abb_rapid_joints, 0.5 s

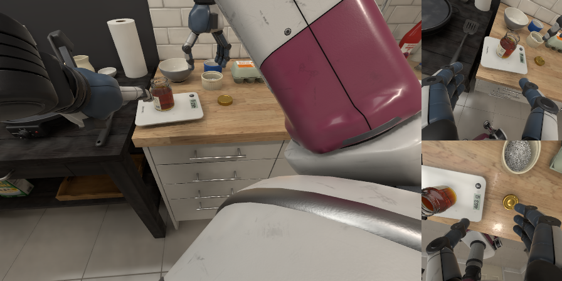R joints 151 -7 -56 82 -140 77 -122, 569 -472 153, 0 0 -100, -39 -92 0, 82, tips 0 -51 145, 23 49 147, 0 49 147, -23 49 147. L joints 136 8 79 109 68 49 -2, 552 -175 150, 54 -54 -65, -57 -80 19, 104, tips 0 61 145, 23 -60 147, 0 -60 147, -23 -60 147. Torso joints 131. Camera 193 -61 361, 47 -54 -70, -75 -66 0
T_ROB_R: MoveAbsJ [151.4,-6.6,-55.8,81.9,-140.2,77.2,-121.8], vmax, fine, tool0;
T_ROB_R: g_MoveTo 81.7;
T_ROB_R: Set_thumb [0.0,-50.9,144.8];
T_ROB_R: Set_index [23.0,48.6,146.8];
T_ROB_R: Set_middle [0.0,48.6,146.8];
T_ROB_R: Set_ring [-23.0,48.8,146.7];
T_ROB_L: MoveAbsJ [136.0,8.4,78.6,108.7,68.2,49.2,-2.4], vmax, fine, tool0;
T_ROB_L: g_MoveTo 103.5;
T_ROB_L: Set_thumb [0.0,61.4,145.2];
T_ROB_L: Set_index [23.0,-59.9,147.1];
T_ROB_L: Set_middle [0.0,-59.9,147.1];
T_ROB_L: Set_ring [-23.0,-59.9,147.1];
Set_torso [130.8];

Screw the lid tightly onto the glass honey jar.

T_ROB_R: MoveAbsJ [148.3,0.1,-56.1,88.8,-138.0,66.5,-151.9], vmax, fine, tool0;
T_ROB_R: g_MoveTo 81.9;
T_ROB_R: Set_thumb [0.0,-50.9,144.9];
T_ROB_R: Set_index [23.0,49.4,146.6];
T_ROB_R: Set_middle [0.0,48.9,146.8];
T_ROB_R: Set_ring [-23.0,49.2,146.7];
T_ROB_L: MoveAbsJ [119.2,5.4,75.5,103.7,25.8,40.7,6.3], vmax, fine, tool0;
T_ROB_L: g_MoveTo 104.7;
T_ROB_L: Set_thumb [0.0,62.1,144.9];
T_ROB_L: Set_index [23.0,-60.4,147.0];
T_ROB_L: Set_middle [0.0,-60.4,147.0];
T_ROB_L: Set_ring [-23.0,-60.4,147.0];
